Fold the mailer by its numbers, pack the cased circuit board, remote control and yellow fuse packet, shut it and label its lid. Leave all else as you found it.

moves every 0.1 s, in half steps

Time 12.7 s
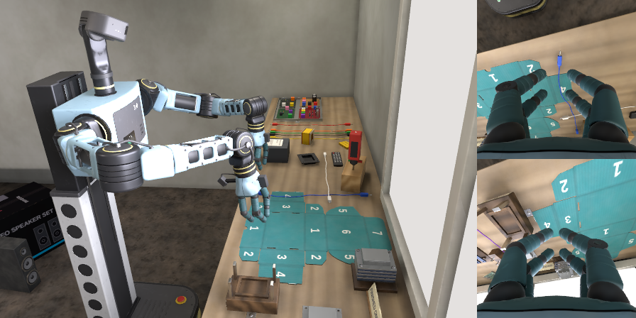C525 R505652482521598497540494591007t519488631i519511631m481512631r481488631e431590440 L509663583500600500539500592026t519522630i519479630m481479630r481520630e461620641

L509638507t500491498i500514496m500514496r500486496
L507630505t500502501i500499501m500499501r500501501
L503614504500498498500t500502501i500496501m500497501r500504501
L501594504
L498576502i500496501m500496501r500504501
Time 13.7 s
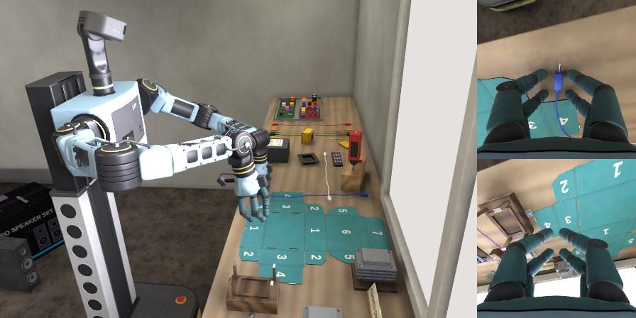C525 R505651481521598497540494591007t519488631i519511631m481512631r481488631e431590441 L511691584500600500537500593027t519522631i519478631m481479631r481522631e458630638

Lm500498501
hold
Lt500500501i500499501
Lm500498501
hold
L498514502
L498504502t500501501m500497501
L496498503i500499501
L493496505r500501501
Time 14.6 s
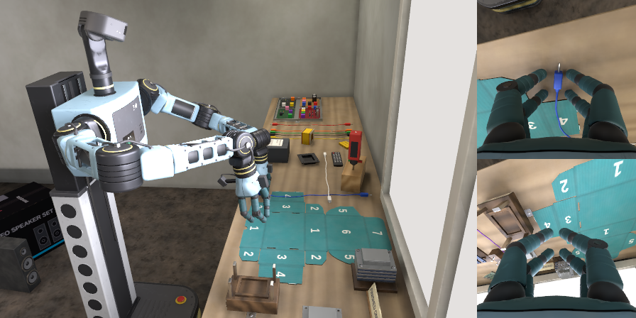C525 R505652481521598497540494591007t519488631i519511631m481512631r481488631e431590441 L511691584500600501537500593027t519521631i519478631m481478631r481522631e458630638

L491496505i500499501
Lm500498501
Lt500501500m500501500
Lt500500499i500501499r500499499
hold
hold
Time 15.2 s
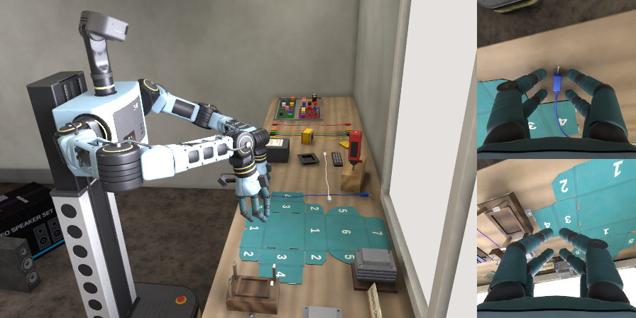C525 R505652482521598497540494591007t519488631i519511631m481512631r481488631e431590440 L510691584500600500537500593028t519522631i519478631m481477632r481522631e457630639

Lt500495500i500505500m500506500r500495500
hold
Li500505500m500506499
Lt500495500i500505500m500506500r500495500
Lt500495500i500505500m500506500r500495500
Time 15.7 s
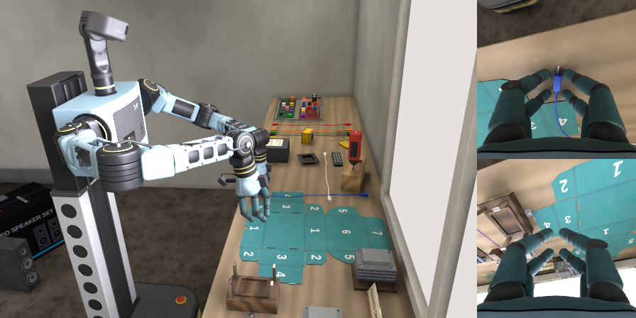C525 R505652482521598497540494591007t519488631i519511631m481512631r481488631e431590440 L510691584500600500537500593017t519517631i519483631m481484631r481517631e457630639

Lt500495500i500505500m500505500r500495500
Lt500495500i500505500m500506500r500495500
Lt500495500i500505500m500506500r500495500
Lt500501500i500500499m500505500r500495500
Lt500501499i500500499m500506499r500495500
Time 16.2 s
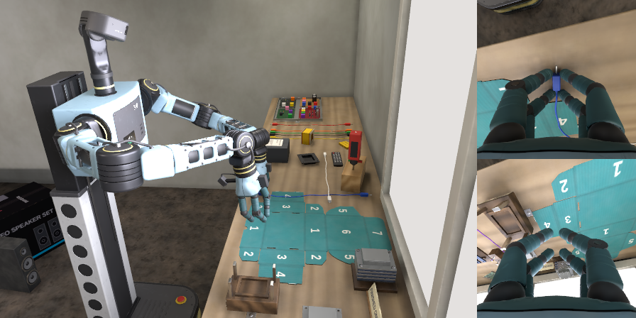C525 R505652482521598497540494591007t519488631i519511631m481512631r481488631e431590440 L510691584500600500537500593009t519512632i519487632m481491632r481510631e457630639

Lm500501499r500497500
Lt500494499i500507498m500506498r500495498
Lt500491497i500512496m500511495r500491495
Lm500510495
hold
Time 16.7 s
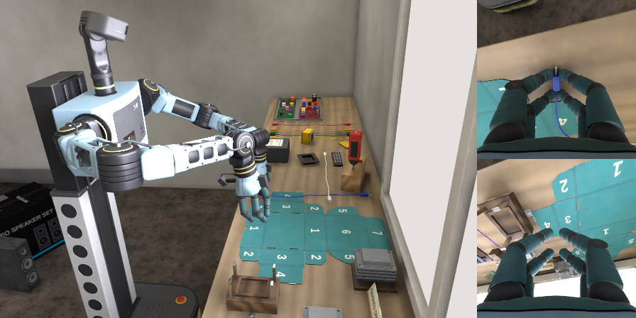C525 R505652482521598497540494591007t519488631i519511631m481512631r481488631e431590440 L510691584500600500537500593007t519511631i519488631m481493631r481508631e457630639

hold
L498498500
L498492502
L499486506
L501482522
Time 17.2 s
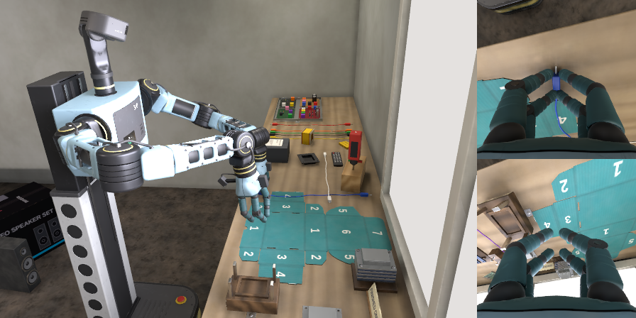C525 R505652482521598497540494591007t519488631i519511631m481512631r481488631e431590440 L510690585500600500537500593007t519511631i519488631m481496629r481506629e457630640

L505478540
L510482559
L512488573
L513500577
L512508573
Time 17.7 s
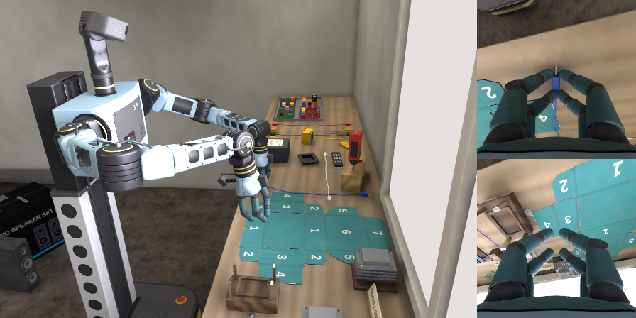C525 R505652482521598497540494591007t519488631i519511631m481512631r481488631e431590440 L512687598500600500537500593007t519511631i519488631m481495630r481507630e454627646

L508514555
L505518538
L501516520
L499512508
hold
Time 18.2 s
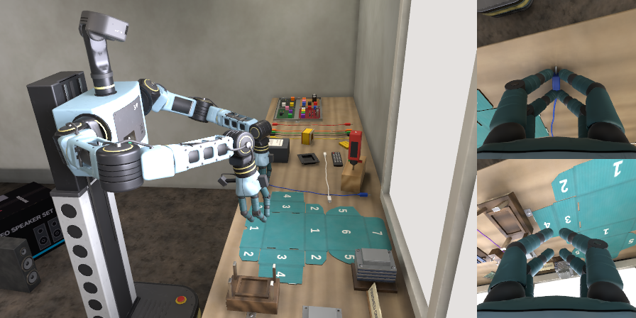C525 R505652482521598497540494591007t519488631i519511631m481512631r481488631e431590440 L513690604500600500537500593007t519511631i519488631m481495630r481507630e452626649

hold
Lt500493498i500512496m500508497r500492497
Lt500492497i500514494m500509496r500492496
Lt500491497i500515494m500510496r500490496
Lt500491496
Lt500492497i500512495m500508496r500492496
L498500500t500499498i500504497m500498499r500501499
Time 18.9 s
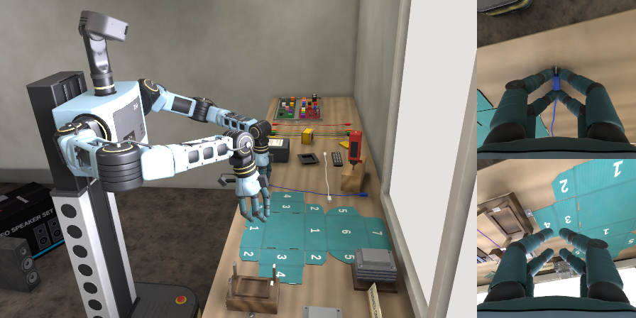C525 R505652482521598497540494591007t519488631i519511631m481512631r481488631e431590440 L513690604500600500537500593007t519511631i519488631m481496630r481506630e452626649

Lt500507500i500495499m500488501r500511501
L498498500t500509500i500492500m500485502r500514502
L498494500t500509501i500492501m500484502r500514502
L498488500t500504501m500491501r500507501
L498476500t500501500i500498500m500497500
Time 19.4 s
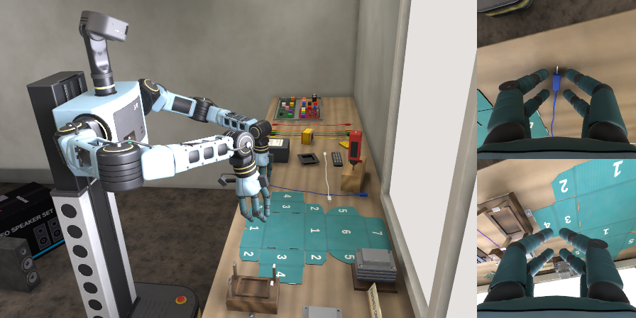C525 R505652482521598497540494591007t519488631i519511631m481512631r481488631e431590440 L513690604500600500537500593024t519521631i519480631m481480631r481520631e452626650

L498456500
L498452500
L498464500
hold
hold
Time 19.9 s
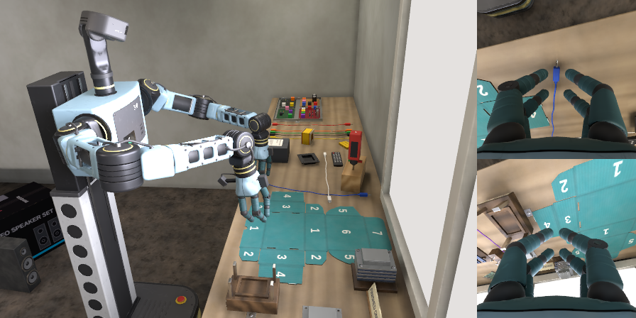C525 R505652482521598497540494591007t519488631i519511631m481512631r481488631e431590440 L513683604500600500537500593024t519520631i519480631m481480631r481520631e452624651

hold
hold
R529520492494494487500 L534492469496494482500t500495500i500505500m500505500r500495500
R562542481490488473500 L570486438491488465500
R585560474485482464500 L597480412487486451500t500495500m500505500r500495500e530510453
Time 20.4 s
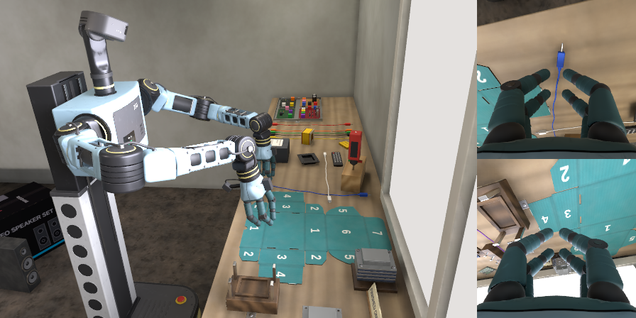C525 R512656480529596495536494593007t519488631i519512631m481512631r481488631e432591441 L520682599511599498533498594016t519516631i519484631m481483631r481516631e454625649

R595566471484480460500 L606480405485484448500t500495500i500505500m500505500r500495500e531512447
R597568471484480458500 L610478402484484444500t500496499i500506498m500506498r500494498e531514443
R595566473484480458500 L608478402484484444500t500488495i500519492m500519492r500481491
R595566473482480458500e531544534 L608476402484484442500t500497499i500505498m500506498r500494498
R591566473482482460500 L606480405484484444500t500492497i500512495m500512495r500488495
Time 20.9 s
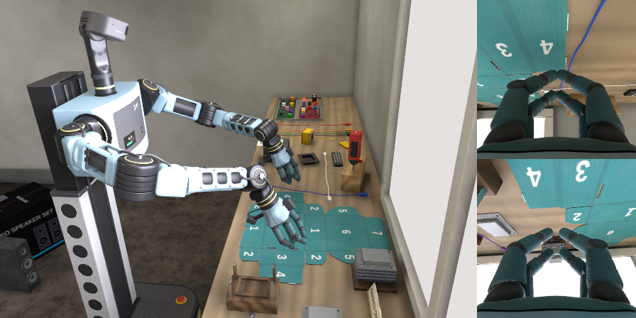C525 R533670474555583490522497598007t519488631i519512631m481512631r481488631e437599446 L544677578548587491521498598000t519508629i519494628m481493628r481506628e460628636

R574568480487486467500 L592496417487486451500t500504502i500493503m500494503r500506503
R549568487493490477500 L574514435491490461500
R527568492 L549540459492494475500i500494503
R514566496 L530558480
R508554499 L511558492
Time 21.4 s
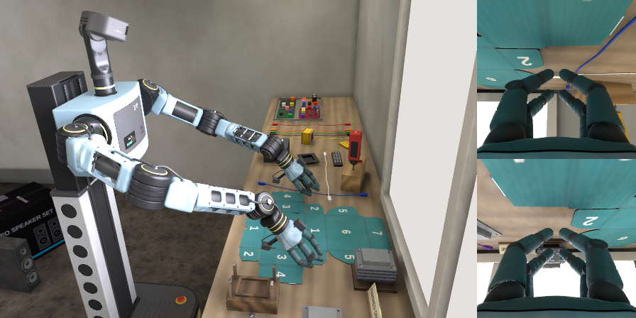C525 R543684472566575490516499599007t519488631i519512631m481512631r481488631e441609453 L558683568565575490515500599007t519511631i519488631m481488631r481512631e463632622

R502540500498500498500 L502546498
R500524500 L498528500
R496514501 L498516500
R496508501
hold
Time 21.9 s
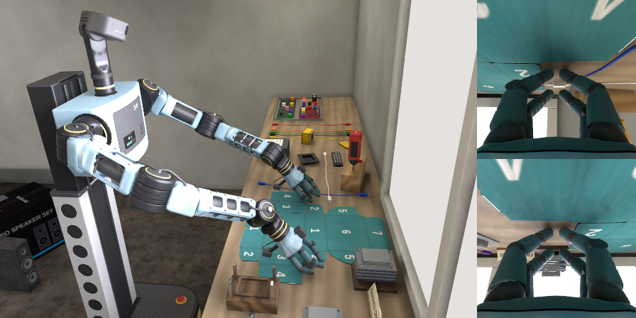C525 R543689471566574489516500599007t518488631i519511631m481512631r481488631e442612455 L558688567566574490515500599007t519512631i519488631m481488631r481512631e462633620

R498502500 Lt500501501
hold
Ri500501501 Li500499500
hold
R497502506 L496504503
R492502515 L490502503
R489500522i500502501 L487502508
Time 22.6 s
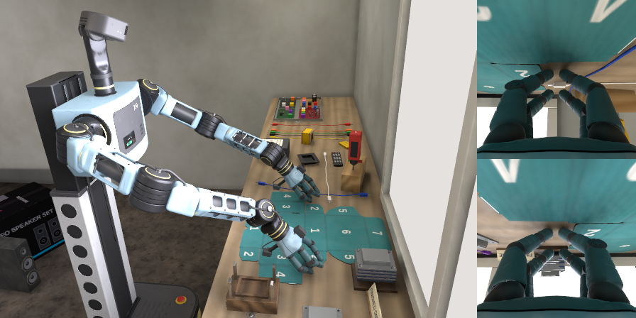C525 R543689472566574489516500599007t518488631i519510631m481512631r481488631e442612456 L558688567566574490515500599008t518512631i519488631m481488631r481512631e462634620

R487500522 L486502512
R489500520 L488502514t500502500
R488502516i500504501 L488502514
R482502515500500502500t501501500 L482502515502500502500
R468502515501500508500e492488489 L468502515503500508500
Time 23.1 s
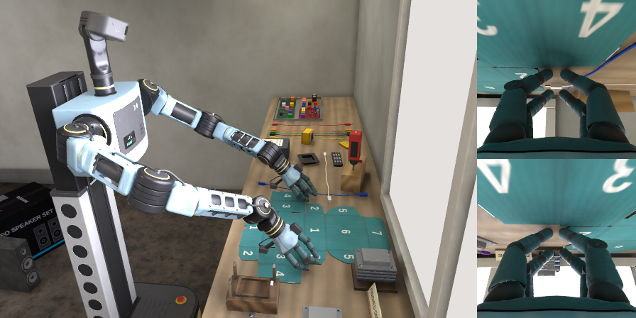C525 R540688476566575489516500599007t519488631i519511631m481512631r481488631e441612455 L555688570566575490515500599010t518513631i519487631m481488631r481512631e461634624

R452502515504500514500i500504501e491484481 L454502514504500512500i500501501
R436502517504500518500e489480475 L440504518502500518500
R424502521505500520500 L428504520503502520500t500499500
R416504522503500522500 L420504521503502524500
R412504522503502524500 L416504522506502525500
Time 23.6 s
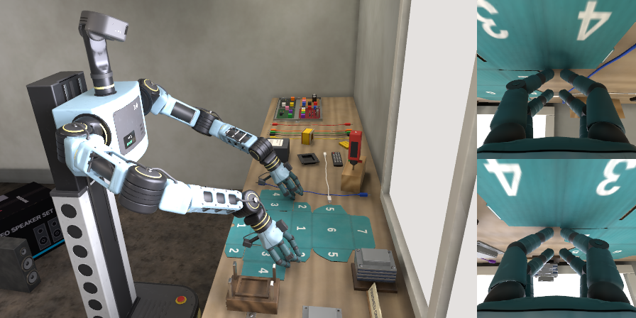C525 R526689480556582491516500599009t519489631i519513631m481512631r481488631e438608449 L542689573556582491516500599008t518513631i519489631m481488631r481512631e458635632

R410504522504502526500t500499501 L414504524506502525500i500499500
R412504522504500526500i500501501 L416506524506502525500
R416504522504500526500 L420506523503500524500
R422504519503500524500t500499500i500499500 L426504520503500522500i500498500
R432504517503500520500 L434504517505500520500
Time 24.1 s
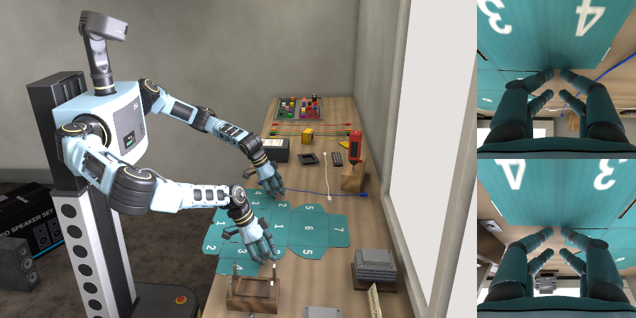C525 R510689484543590493517500599009t519488632i519514632m481512631r481488631e434606444 L527689577543590493516500599007t518512631i519489631m481488631r481512631e454634640

R445504514502500516500 L449504513504502516500
R465504509e497492496 L465504509t501500500
R482490500 L482492504i500499501
R495468495 L496470501
R493446507508518499500 L490446485492482503500i500499501
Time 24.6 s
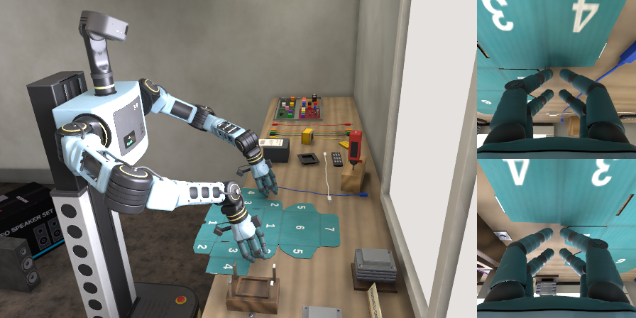C525 R504687485537593494517500599009t519488631i519513631m481512631r481488631e432604442 L520687579537593494517500599009t519512631i519487631m481488631r481512631e452633643

R475430536520550497500i500499500 L463428463480452505500i500501500
R464436549524560497500 L449436454476440505500
R471458538518544498500 L459460467482456502500
L480482485492478501500
hold
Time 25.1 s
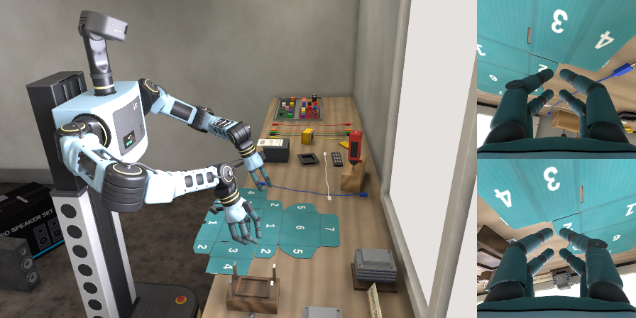C525 R499677492537593494544488589008t519488631i519512631m481512631r481488631e431602441 L514678573537593494488511599008t519512631i519488631m481488631r481512631e453634641

R498500502500502500500
R498500500
hold
R495498505502504498500t500495500i500506500m500506500r500494500 L499498496498494502500t500506500i500494500m500494500r500506500
R472494528514530488500t500485500i500515500m500515500r500485500 L513500478491468509500t500515500i500485500m500485500r500515500
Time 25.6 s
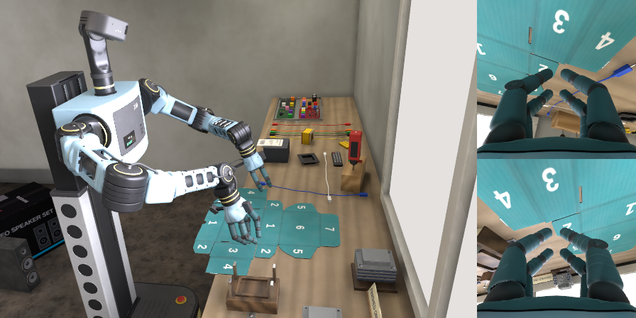C525 R499677492537593494545488589010t519486631i519513631m481513631r481487631e431602441 L514678573537593494487511599010t519513631i519487631m481487631r481513631e453634640

R447488554527562478500e493516495 L527500458482436519500e532512427
R427484575538584471500 L537500442477412525500
R418484582542592468500 L539498434476402528500
R405494584542586470500 L539502428475398524500
R394506581541578472500 L538506424476398519500
